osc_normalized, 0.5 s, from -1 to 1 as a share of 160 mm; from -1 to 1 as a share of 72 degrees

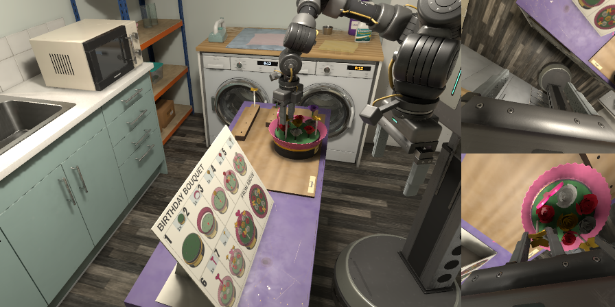R 543 -148 164, 0 0 -100, -79 -61 0, 33. L 486 405 348, 0 0 -100, 0 -100 0, 110. Camera 831 872 739, -7 -82 -57, -99 11 -4

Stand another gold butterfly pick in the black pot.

[0.001, 0.001, -0.099, 0.000, 0.000, 0.000, 0.49, 0.000, 0.000, 0.000, 0.000, 0.000, 0.000, -1.00]
